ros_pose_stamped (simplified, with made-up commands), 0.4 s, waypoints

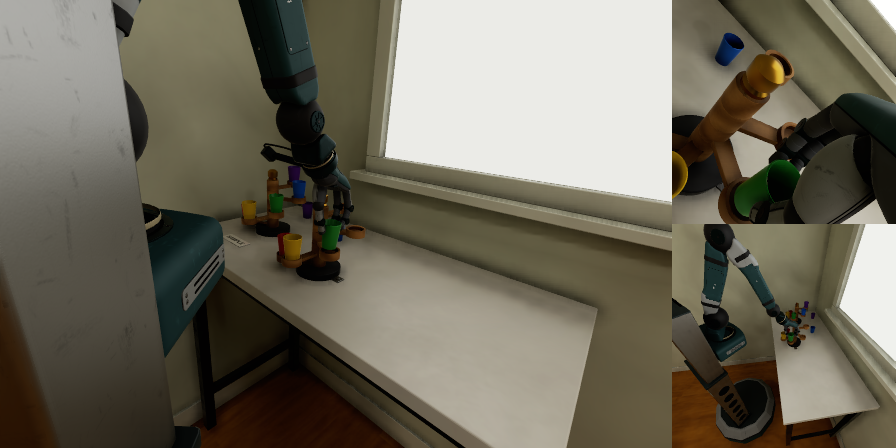R 388 -237 148, 0 0 -100, 79 -62 0, 33, tips 15 20 124, 21 67 126, 4 69 125. Base. Camera -238 -230 367, 94 -3 -33, -1 -100 6
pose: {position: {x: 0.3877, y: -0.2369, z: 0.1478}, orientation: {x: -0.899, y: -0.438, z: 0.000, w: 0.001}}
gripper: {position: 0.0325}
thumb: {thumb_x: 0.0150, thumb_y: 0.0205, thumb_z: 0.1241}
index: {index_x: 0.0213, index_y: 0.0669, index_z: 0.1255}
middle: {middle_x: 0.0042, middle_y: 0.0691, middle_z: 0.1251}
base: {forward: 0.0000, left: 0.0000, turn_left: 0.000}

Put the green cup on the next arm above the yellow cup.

pose: {position: {x: 0.3901, y: -0.2364, z: 0.1329}, orientation: {x: -0.878, y: -0.477, z: 0.024, w: -0.018}}
gripper: {position: 0.0178}
thumb: {thumb_x: 0.0150, thumb_y: 0.0286, thumb_z: 0.1226}
index: {index_x: 0.0207, index_y: 0.0609, index_z: 0.1238}
middle: {middle_x: 0.0037, middle_y: 0.0660, middle_z: 0.1247}
